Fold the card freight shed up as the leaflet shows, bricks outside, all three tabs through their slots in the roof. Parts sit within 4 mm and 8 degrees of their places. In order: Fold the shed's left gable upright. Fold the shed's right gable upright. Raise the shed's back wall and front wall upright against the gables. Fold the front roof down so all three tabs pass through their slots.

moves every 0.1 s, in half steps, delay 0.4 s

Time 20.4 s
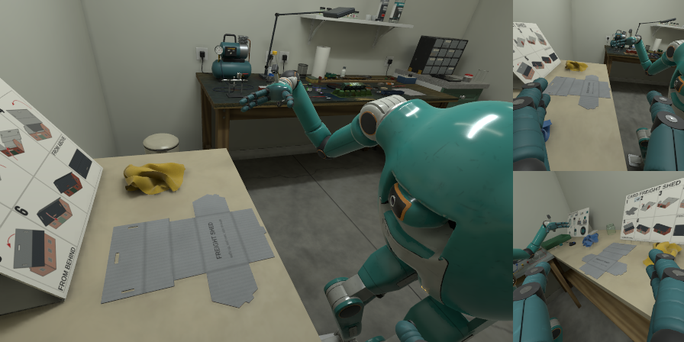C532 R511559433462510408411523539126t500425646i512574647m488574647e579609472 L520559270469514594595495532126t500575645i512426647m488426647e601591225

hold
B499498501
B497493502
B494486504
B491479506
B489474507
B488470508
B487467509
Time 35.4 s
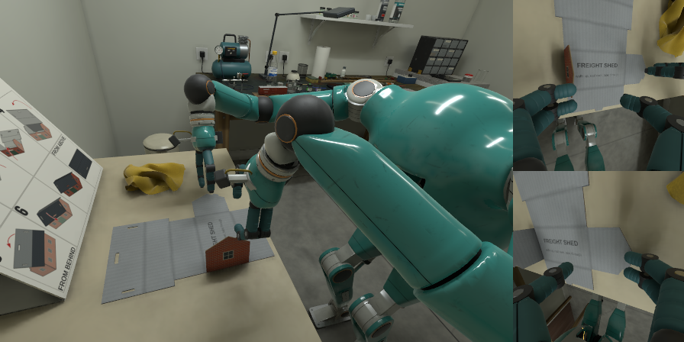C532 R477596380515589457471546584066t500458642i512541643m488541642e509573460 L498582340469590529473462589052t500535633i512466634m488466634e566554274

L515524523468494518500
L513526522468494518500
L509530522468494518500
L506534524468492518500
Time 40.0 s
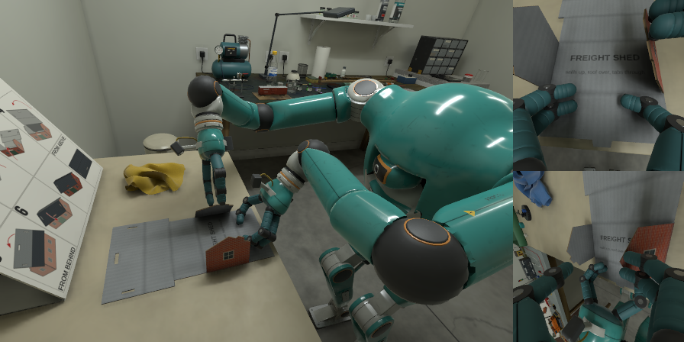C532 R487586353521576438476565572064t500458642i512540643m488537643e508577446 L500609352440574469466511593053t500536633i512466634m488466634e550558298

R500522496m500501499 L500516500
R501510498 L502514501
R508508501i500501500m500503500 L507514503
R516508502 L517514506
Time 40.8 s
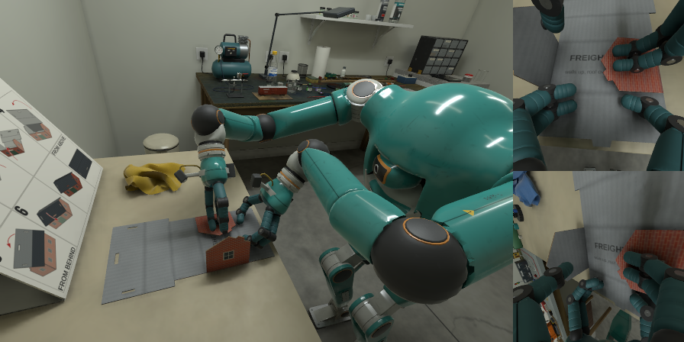C532 R488598348521575437476566571065t500458642i512539643m488540642e511584445 L500609353440574469466512593054t500536632i512466634m488466634e550558298

R521506506 L527514508e497494507
R519506505 L525512507t500499500m500501501e498492506
Ri500504501m500506502 L515504506503500499500e498484506
R506506502 L509492504e499478504
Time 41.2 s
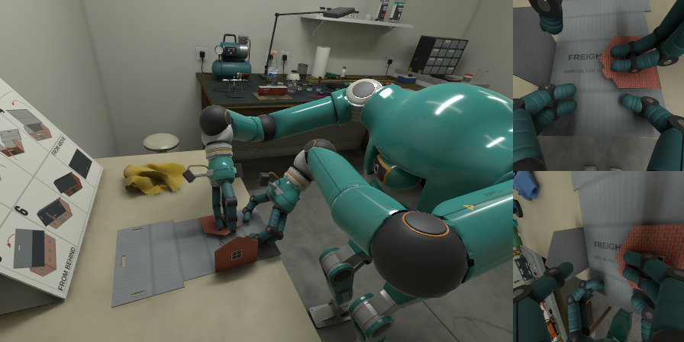C532 R493598349521574437476567570064t500458642i512539642m488539642e512585447 L504609354440574470467511594054t500537633i512466634m488465634e549555299

L524484509e497472507
Ri500505501m500507501 L545482517m500500499e494460517
L554492522e491458531
Rm500507501 L552504520e491464535
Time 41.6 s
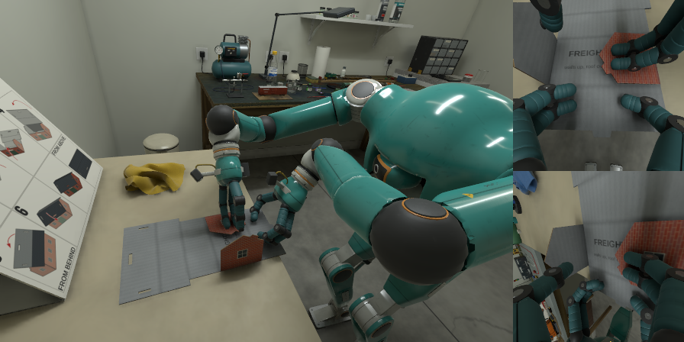C532 R496598350521574437476567570065t500458642i512540642m488540642e512586449 L508609355440574470467512594053t500536632i512466634m488465635e548552300

L549520518e490470539
R502504501 L548530516e490476543
R499486508503500499500m500507500 L529522509e494486528
R494466515504500500500i500504500m500507500
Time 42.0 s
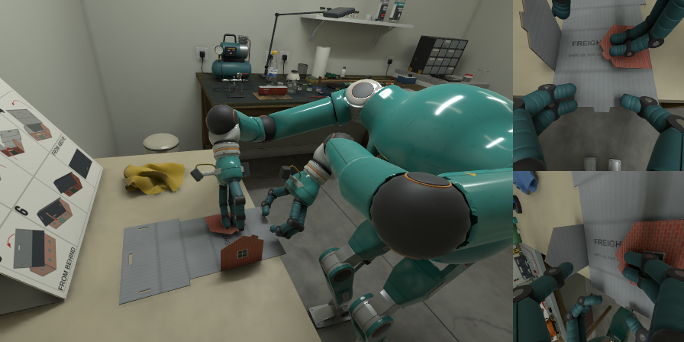C532 R496598350521574437476567570065t500458642i512541643m488540643e512586449 L517606359440575471467511594052t500535632i512466634m488466634e547544304

R489452528507500503500i500499500m500500499
R485450541513500505500i500497500m500496500
R482460553518500504500m500495500
R479468556518500504500
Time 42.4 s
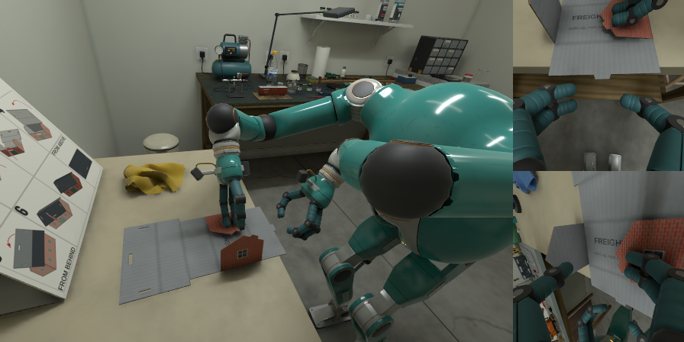C532 R496597351521575437476566571069t500458642i512543643m488544644e512585449 L526610362440574470467511594052t500535632i512466634m488466634e545539312

R485456539511500504500
R489438511
R473444471498500499500 L502500501
R451464437494500498500
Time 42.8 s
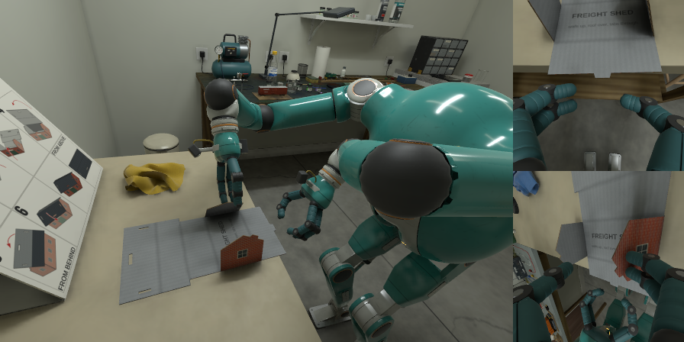C532 R493588359519581444474559577068t500458642i512542643m488543643e509577452 L526610362440575470467511594052t500535632i512466634m488466634e545539312

R444494421
R449518419498500499500
R460544425497500501500
R470566438
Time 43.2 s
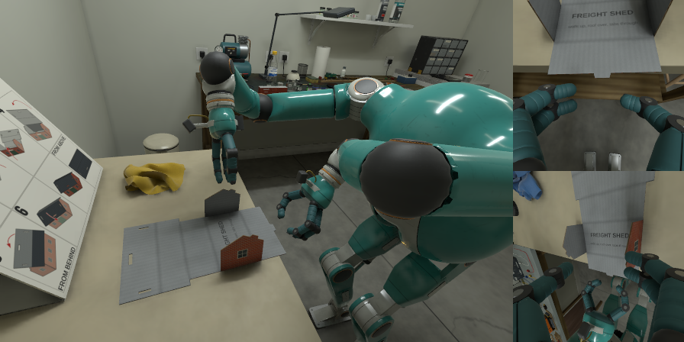C532 R489576362517583448473555579067t500458642i512542643m488541643e507568450 L526610362440575470467511594052t500535632i512466634m488466634e545539312

R482586461
R492592482
R498562495
hold
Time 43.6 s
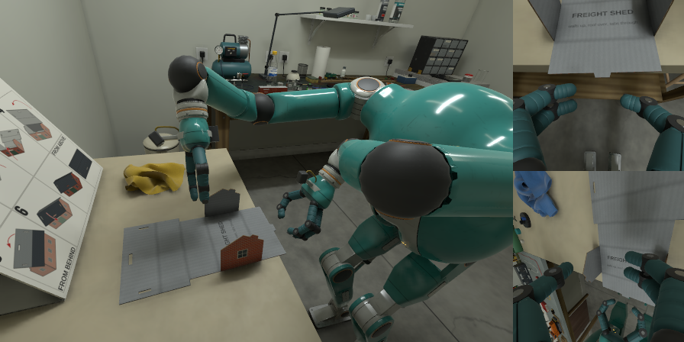C532 R479579345520582446474557578067t500458642i512542643m488541643e506564432 L526610362440575470467511594052t500535632i512466634m488466634e545539312

hold
hold
R496520492500496500500 L486526497500498500500
R493538485500492500500 L474550495500494500500
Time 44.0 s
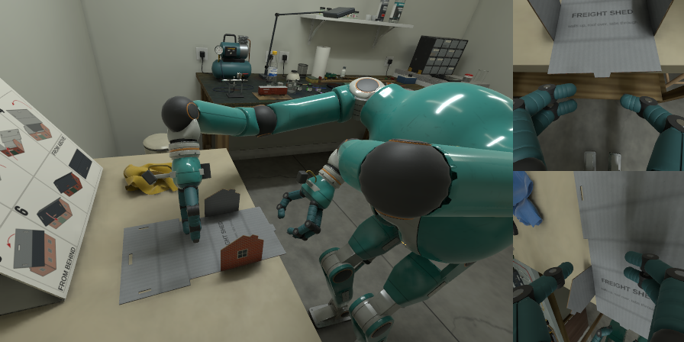C532 R476596339519582446474558577067t500458642i512542643m488541643e508571428 L526611362441575470467511594052t500535632i512466634m488466634e545539312

R494536487 L471552491
R498520495 L473536492
L481510493
Ri500501500m500501500 L487486495
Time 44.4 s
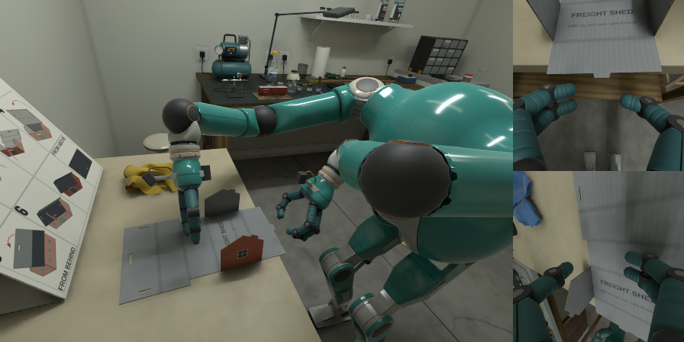C532 R476597339519582446473558577067t500458642i512542643m488541643e509572427 L525612362441575470466511594052t500535632i512466634m488466634e545541312

Ri500502500m500502500 L489462496
Ri500503500m500503500 L491442496
R503508499 L484428492
Rm500504500e499506502 L474422490e516442480
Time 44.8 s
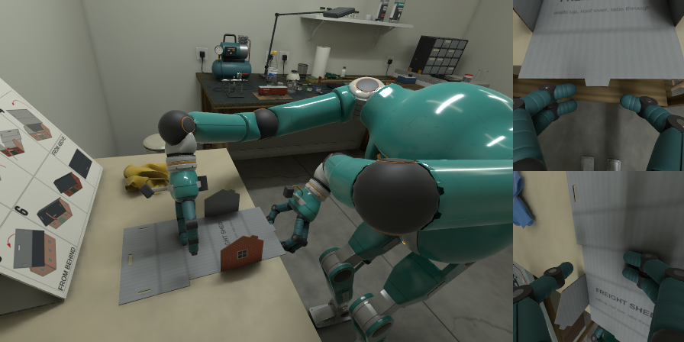C532 R475601337520582446471558576064t500458642i512539643m488539643e509572425 L519620360441575469464511593052t500535632i512466634m488466634e545545311

Ri500504500 L463424486
R502506501m500504501 L461436485
R502492501m500505501 L485480494
R509476504i500504501 L515526506
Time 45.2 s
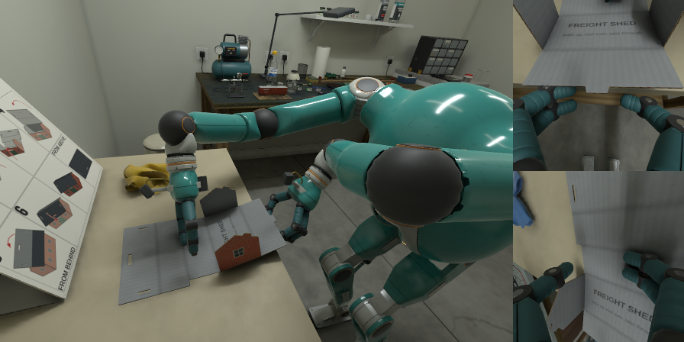C532 R475601337520582446471557577064t500458642i512539642m488539642e509572425 L517609359441575469464511593053t500535632i512466634m488466634e547538308

R533468510i500501501e493500530 L528546511
R557474519i500499500m500501500e494512549 L526548510
R562492523i500498500m500498500 L521548508
R551508519 L515546506
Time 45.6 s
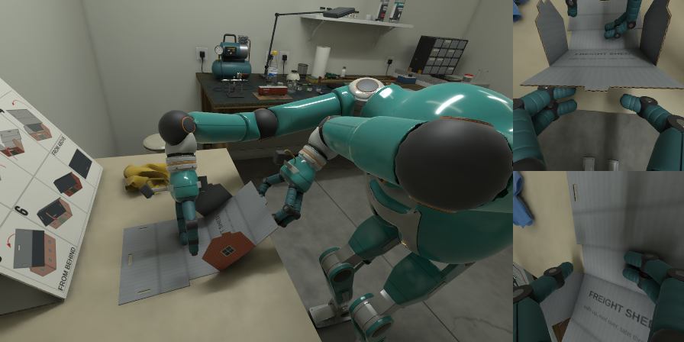C532 R475601337520582447471557577066t500458642i512541642m488540642e509572425 L511597357441575469464511593053t500535632i512465634m488466634e549530305

R530520511501498498500 L507536503
R513522505 L502520501
R506524502 L491500496
R504524501 L483484494
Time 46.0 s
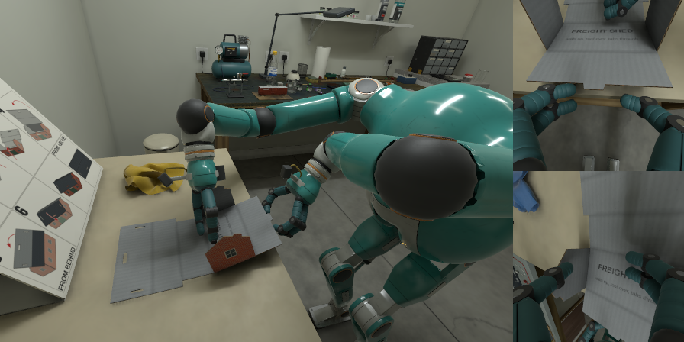C532 R485596341520582446471557577068t500458642i512542643m488543643e508575434 L516607359441575469464511593053t500535632i512465634m488466634e547536308

R504518501 L476472491
L470468489
L466472487
Rm500504501 L466476487
